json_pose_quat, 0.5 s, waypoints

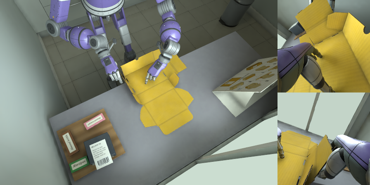R 464 -163 86, 42 18 -89, 90 -19 39, 27, tips 14 18 124, 14 78 125, 6 43 74, -10 40 66. L 508 29 13, 1 -1 -100, -30 95 -1, 72, tips 15 14 122, 15 -103 124, 6 -44 75, -10 -40 66. Base. Camera 920 -320 935, -35 22 -91, 48 88 3
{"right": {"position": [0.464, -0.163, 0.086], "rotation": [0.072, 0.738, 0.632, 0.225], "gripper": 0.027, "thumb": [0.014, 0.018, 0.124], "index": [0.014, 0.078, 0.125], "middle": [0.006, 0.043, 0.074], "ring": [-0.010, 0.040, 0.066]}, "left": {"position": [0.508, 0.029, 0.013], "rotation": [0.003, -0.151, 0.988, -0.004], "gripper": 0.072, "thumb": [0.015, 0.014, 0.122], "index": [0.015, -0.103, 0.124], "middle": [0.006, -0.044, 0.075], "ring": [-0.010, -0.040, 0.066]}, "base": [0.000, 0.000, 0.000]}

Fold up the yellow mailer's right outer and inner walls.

{"right": {"position": [0.465, -0.122, 0.068], "rotation": [0.015, 0.640, 0.753, 0.153], "gripper": 0.029, "thumb": [0.017, 0.017, 0.124], "ring": [-0.010, 0.040, 0.067]}, "left": {"position": [0.505, 0.031, 0.000], "rotation": [-0.001, -0.147, 0.989, 0.000], "gripper": 0.057, "thumb": [0.011, 0.008, 0.123], "index": [0.018, -0.091, 0.127]}}
